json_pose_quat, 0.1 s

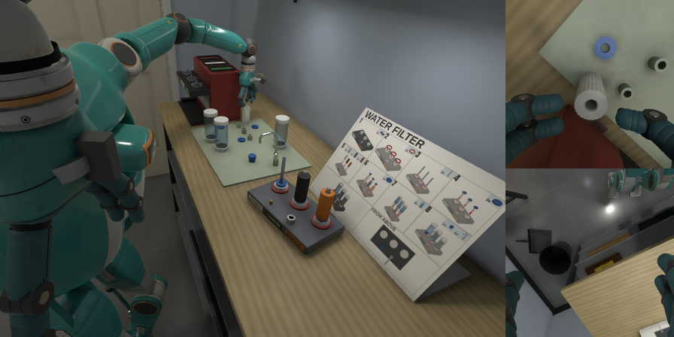R 260 -319 350, 0 0 -100, 0 100 0, 126, tips 0 -75 146, 12 74 147, -12 74 147. L 347 726 97, 1 0 -100, -36 -93 0, 45, tips 0 31 130, 12 -30 131, -12 -30 131. Base. Camera 398 -478 571, -1 83 -56, 100 4 5
{"right": {"position": [0.260, -0.319, 0.350], "rotation": [0.001, 0.001, 1.000, 0.000], "gripper": 0.126, "thumb": [0.000, -0.075, 0.146], "index": [0.012, 0.074, 0.147], "middle": [-0.012, 0.074, 0.147]}, "left": {"position": [0.347, 0.726, 0.097], "rotation": [0.002, -0.983, 0.184, -0.002], "gripper": 0.045, "thumb": [0.000, 0.031, 0.130], "index": [0.012, -0.030, 0.131], "middle": [-0.012, -0.030, 0.131]}, "base": [0.000, 0.000, 0.000]}

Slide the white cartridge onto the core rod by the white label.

{"left": {"position": [0.347, 0.726, 0.095], "rotation": [0.001, -0.982, 0.187, -0.003], "index": [0.012, -0.031, 0.131]}}
